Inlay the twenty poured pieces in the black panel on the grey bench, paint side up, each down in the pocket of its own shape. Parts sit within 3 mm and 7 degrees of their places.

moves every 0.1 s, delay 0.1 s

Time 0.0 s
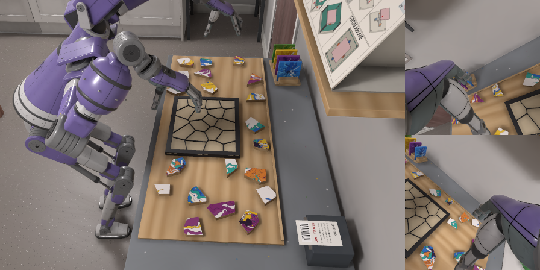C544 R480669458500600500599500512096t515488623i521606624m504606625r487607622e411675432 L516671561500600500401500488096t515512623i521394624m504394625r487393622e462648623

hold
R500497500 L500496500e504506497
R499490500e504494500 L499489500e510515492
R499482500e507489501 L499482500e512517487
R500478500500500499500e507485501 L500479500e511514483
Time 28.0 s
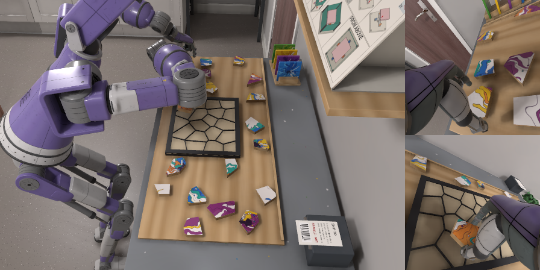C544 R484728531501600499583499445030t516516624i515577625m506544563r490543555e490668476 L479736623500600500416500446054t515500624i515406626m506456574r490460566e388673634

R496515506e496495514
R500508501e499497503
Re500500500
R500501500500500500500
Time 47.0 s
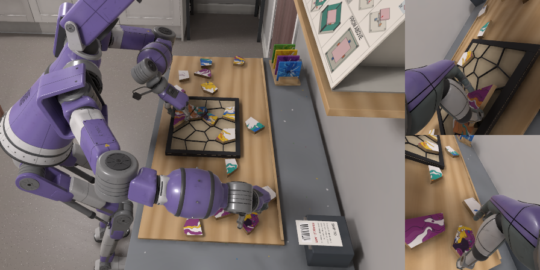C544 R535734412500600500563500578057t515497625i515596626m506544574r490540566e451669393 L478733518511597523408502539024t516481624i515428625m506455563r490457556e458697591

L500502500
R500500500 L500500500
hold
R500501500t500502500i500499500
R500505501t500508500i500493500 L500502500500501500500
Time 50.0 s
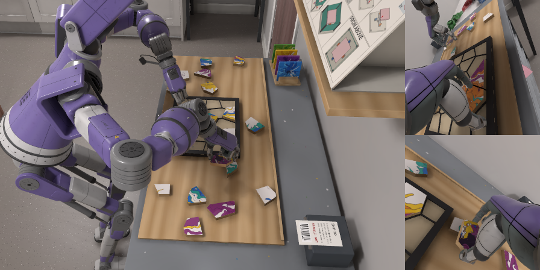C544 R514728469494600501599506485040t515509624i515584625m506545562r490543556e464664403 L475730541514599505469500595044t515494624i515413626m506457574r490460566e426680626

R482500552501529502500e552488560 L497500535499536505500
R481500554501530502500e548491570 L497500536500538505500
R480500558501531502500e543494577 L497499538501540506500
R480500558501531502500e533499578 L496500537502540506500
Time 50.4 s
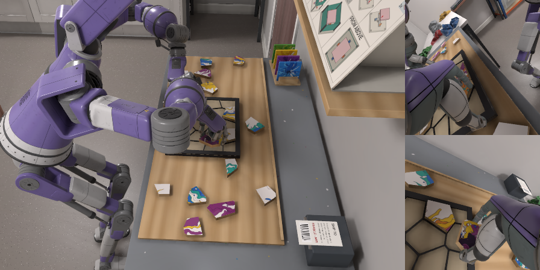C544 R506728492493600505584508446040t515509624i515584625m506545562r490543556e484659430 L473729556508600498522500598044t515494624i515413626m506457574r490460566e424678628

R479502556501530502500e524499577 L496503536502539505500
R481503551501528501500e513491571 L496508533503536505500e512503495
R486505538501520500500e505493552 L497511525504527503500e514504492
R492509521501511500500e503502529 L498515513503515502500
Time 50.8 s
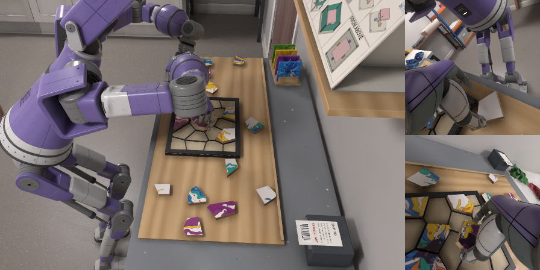C544 R498729511494600508559510420040t515509624i515584625m506545562r490543556e490658454 L471731568501600498562501578044t515494624i515413626m506457574r490460566e428679626

R498510506501504501500e501505511 L500513504502505501500
R500505501e500504502 L500507501
hold
R500500500500500500500 L499501500
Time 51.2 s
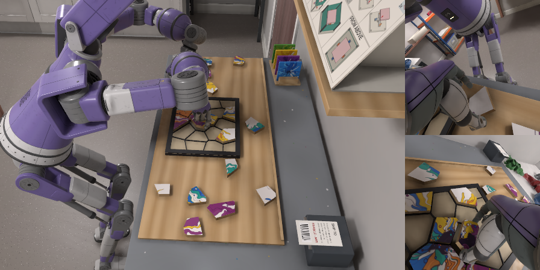C544 R497732514494599509554511416040t515509624i515584625m506545562r490543556e490659461 L471735570500600500569500573044t515494624i515413626m506457574r490460566e430681624

hold
R500501500 L500503500t500495500i500504500
R500503502 L501508500t500489500i500510500
R501505503 L501511500t500489500i500511500
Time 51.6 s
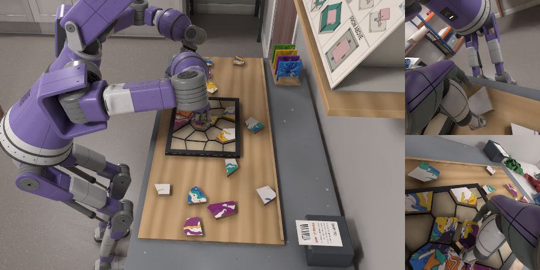C544 R497732514494599509553511416040t515509624i515584625m506545562r490543556e491659461 L471736570500600500569500573041t515492624i515415626m506457574r490460566e430682624

R501505502 L500510500t500498500i500502500
R500504500 L500507500t500493499i500506499m500500498r500500498
R500504500 Lt500499500i500502500m500499500r500499500
R500503500 Lt500497500i500503500m500500501r500500501
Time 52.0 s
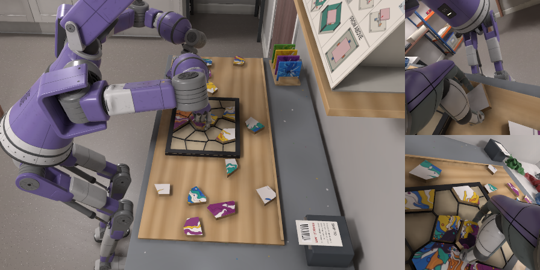C544 R497734515494599509553511416040t515509624i515584625m506545562r490543556e491660462 L471740570500600500569500573029t515483624i515423625m506457573r490460565e430683624

Li500504500m500500501r500500501
Lt501493499i501508499m500500497r500500498
Lt501490498i501511498m500500497r500500497
Lm500500497r500500497
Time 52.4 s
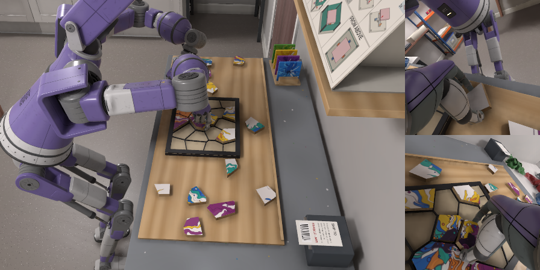C544 R497735515494599509553511416040t515509624i515584625m506545562r490543556e491661462 L471740570500600500569500573028t515483624i515424626m506456573r490460565e430683624

Rt500506500i500495500 L500496500t500488498i501512498m500500497r500500497
R500501500t499500500i500499500 L500489500m500500497r500500497
Rt500499500i500501500 L500480495500496500500m500500497r500500497
Rt500498500i500501500 L501473486500489500500m500500497r500500497
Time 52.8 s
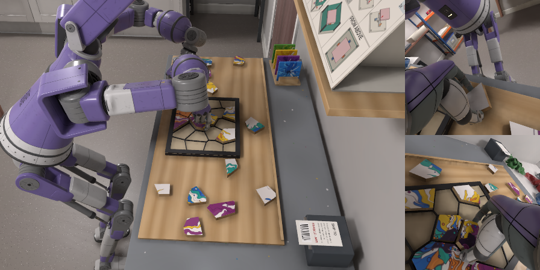C544 R497735515494599509553511416042t514508624i515585625m506545562r490543556e491661462 L471737570500600500568500573027t515483624i515425625m506456569r490460561e430683624

R500497500t500498500i500502500 L502475475500479500500e496489504
R500490500t500497500i500503500 L503485464500469500500m500500497r500499497e495492504
R502486490499495500500t500495500i500505500m500499504r500499504 L503494457499463501500e495498503
R506486473499484500500m500499506r500499505 L503498454499460500500m500500497e498499501
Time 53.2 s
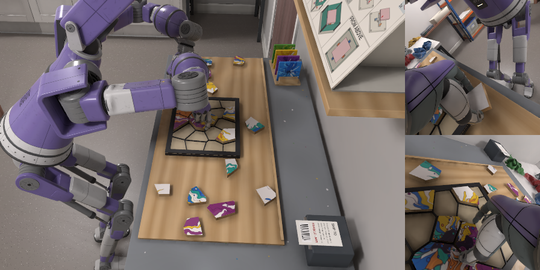C544 R497733515494599509554511416046t515506624i515588625m506545562r490542556e491660462 L472729558500600501540499592027t515483624i515425625m506456566r490459558e429679625

R510490457499474499500m500501507r500499505 L503500453499460500500m500499498r500499499
R511495447499469499500m500500506r500499506e484488433 L503500454499462500500
R510499444499467498500m500500505r500499505e476493425 L503500456499463499500
R506500444499467498500m500499504e466499422 L502500458499464499500e519501488
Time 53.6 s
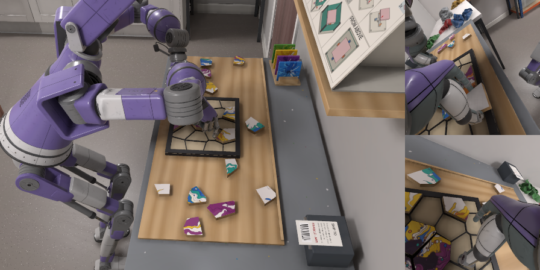C544 R502730496493600504581509443050t514502624i515591625m506544571r490541563e487655442 L474729539499600501484499599028t515483624i515425625m506455563r490458556e431679625

R503499445499467498500e455505421 L503500458499465499500e526514480
R499501443499467498500m500500502r500500501e440514419 L502502456499464500500e535522470
R496500443500467498500m500500501 L504499456499463499500
R492501443500468498500 L504499456499462498500
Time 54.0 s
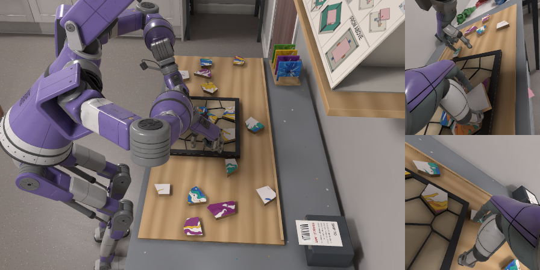C544 R503729473495600501599505487050t514502624i515591625m506544574r490540566e469657409 L475729522499600500438500578028t515483624i515425625m506455563r490458556e442682617

R489500445500469498500 L504499457499463498500
R488501446500470498500e410542466 L503500458500465499500e543509431
R487501446501471498500e418528481 L503501459500465500500e537504425
R486504447500473498500e434512492 L503502461500466499500e528502426
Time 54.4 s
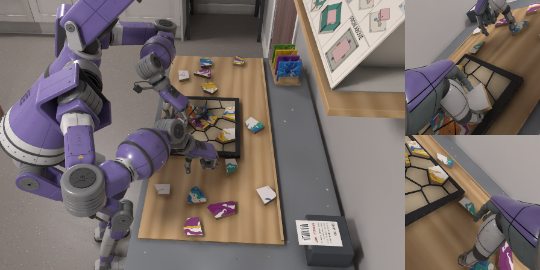C544 R499730450497600500595502531050t514502624i515591625m506544574r490540566e432673386 L477728504501600499407501537028t515483624i515425625m506455563r490458556e460689592

R486507451500474498500e449506498 L502505463500468499500t502488498r500499499e520495428
R490511466500481498500 L501509473501477500500e513486448
R495514484500490499500 L501512486500488500500e507483474
R498513496 L501511496500495500500e503490490
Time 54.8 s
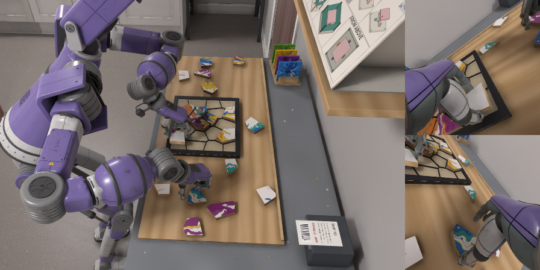C544 R494734432500600500581499559050t514502624i515591625m506544574r490540566e410677384 L478732490502600500400502497027t515483624i515425625m506455563r490457555e470685563

Le501496498
hold
L499500500
hold
hold
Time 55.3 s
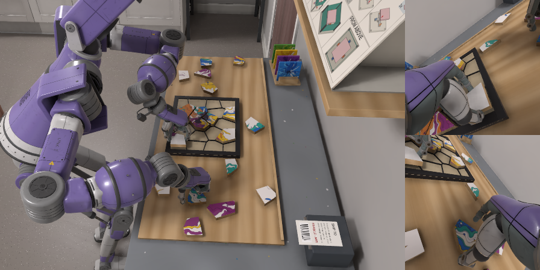C544 R494735432500600500580500560050t514502624i515591625m506544574r490540566e410677384 L478733490502600500400502496027t516483624i515425625m506455563r490457555e470684563

R500505500t500503500i500496500 L500503501
R500511501t500509500i500491500 L500505501500501500500
R500512501t501501500i501499500 L500506501
R500509500t501506500i501495500m500500499r500500499 L500505500
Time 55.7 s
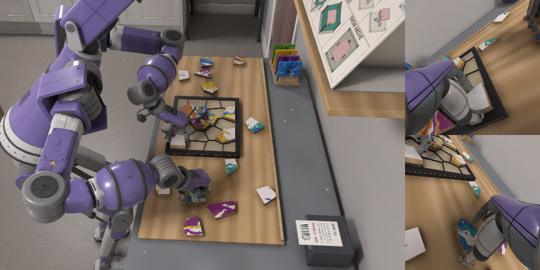C544 R494738433500600500580500560042t515507624i515585625m506544574r490540566e410677384 L478735491502600500400502497027t516483624i515425625m506455563r490457555e470685563

Rt500501500i500498500m500499500r500499500 L500504500
R500501500t500504500i500495500m500500501r500500501 L500503500
Rt500504500i500496500m500500501r500500501 L500502500
hold
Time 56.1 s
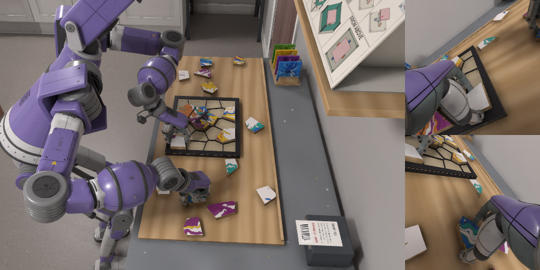C544 R494740433500600500580500560038t515510625i515583625m506543575r490540566e411677384 L478736491502600500400502497027t516483624i515425625m506455563r490457555e470686563

Rt500503500
Ri500496500m500500499r500500499 Lt500488499i501512498
Rt500506500i500492500m500500497r500500497 Lt500491499i501509499
R500495500t501510499i501488499 L500501500t500497500i500503500
R500489501t501511499m500500497r500500497 Lt500501500i500499500
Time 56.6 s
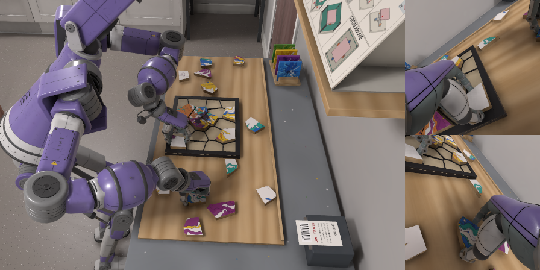C544 R494740433500600500580500560035t515511625i515580626m506544573r490540565e411677384 L478736490502600500400502497028t515483624i515425625m506455563r490457555e470686563

R501480506500498500500t501513499i501488499m500500497r500500497 Li500499500
R503474514500495500500m500500497r500500497 L500500500t500502500i500499500
R507478530500490501500m500500497r500500497 L500494501t500503500i500498500
R510486544500486501500i501488498m500500497r500500497 L501486505t500507500i500494500m500500502r500501502
